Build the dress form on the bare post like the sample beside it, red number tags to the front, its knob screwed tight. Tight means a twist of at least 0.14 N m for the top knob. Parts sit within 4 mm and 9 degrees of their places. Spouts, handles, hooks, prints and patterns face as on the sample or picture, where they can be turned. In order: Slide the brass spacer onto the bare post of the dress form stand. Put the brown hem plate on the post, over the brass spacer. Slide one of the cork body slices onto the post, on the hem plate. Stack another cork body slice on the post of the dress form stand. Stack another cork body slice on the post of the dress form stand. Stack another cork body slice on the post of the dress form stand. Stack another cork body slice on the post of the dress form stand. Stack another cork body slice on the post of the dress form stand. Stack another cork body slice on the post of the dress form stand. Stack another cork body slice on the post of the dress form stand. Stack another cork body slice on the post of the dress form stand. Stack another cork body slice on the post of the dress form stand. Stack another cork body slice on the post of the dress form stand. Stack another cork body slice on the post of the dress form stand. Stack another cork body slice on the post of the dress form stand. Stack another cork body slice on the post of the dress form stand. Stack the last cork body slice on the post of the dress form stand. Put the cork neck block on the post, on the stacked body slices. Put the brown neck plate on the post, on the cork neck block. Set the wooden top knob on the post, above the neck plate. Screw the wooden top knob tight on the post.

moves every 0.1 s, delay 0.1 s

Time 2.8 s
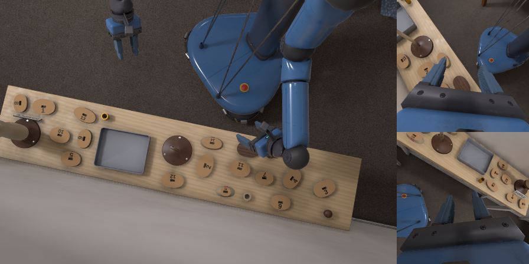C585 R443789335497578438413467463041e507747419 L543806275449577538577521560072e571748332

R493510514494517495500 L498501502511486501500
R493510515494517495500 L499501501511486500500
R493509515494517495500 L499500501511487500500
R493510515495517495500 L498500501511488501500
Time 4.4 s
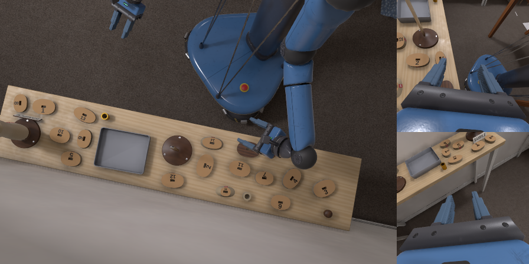C585 R430805359456564438419500558041e526746429 L542807276434564539551500586072e572747330

hold
hold
hold
B502499503
B507497510
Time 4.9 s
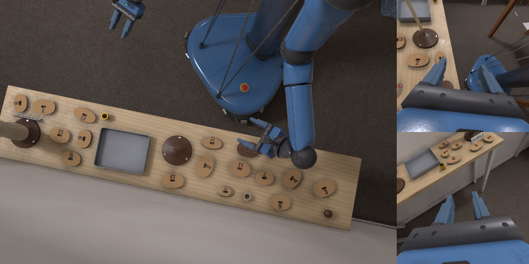C585 R430805359455564438419500559041e527746429 L542807276434564539551500586072e572747330

L500500500 B515495521
B522492531
B528490539
B533488546
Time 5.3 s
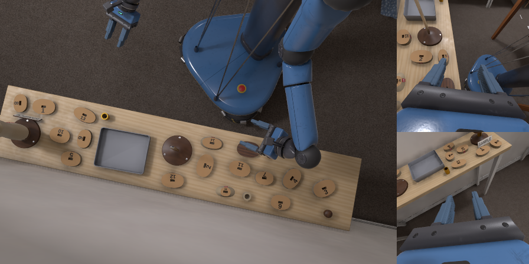C585 R426805349459564435415500553041e518746426 L544807274431564534544500590072e569747329

B537487551
B538487553
B538488554
B537488553
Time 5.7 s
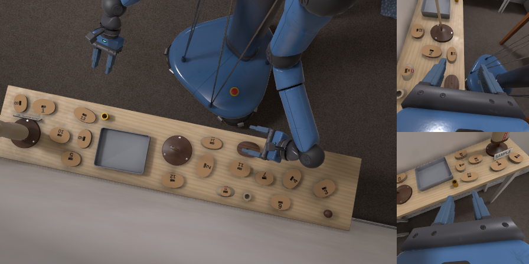C585 R416805323470564429408500539041e497746415 L544807268427564523530500595072e562747327

B535488550
B531489544
B526491537
B520493528
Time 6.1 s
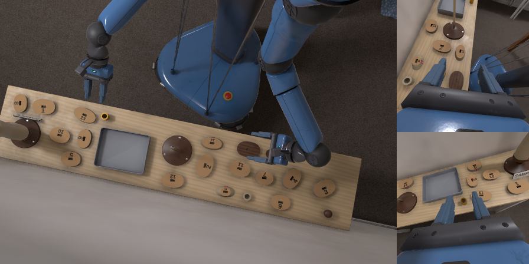C585 R412805298481564426403500525041e478746400 L547807262424564512515500599072e556747323

R502498502500500500500 B513495519
B505498509
hold
hold
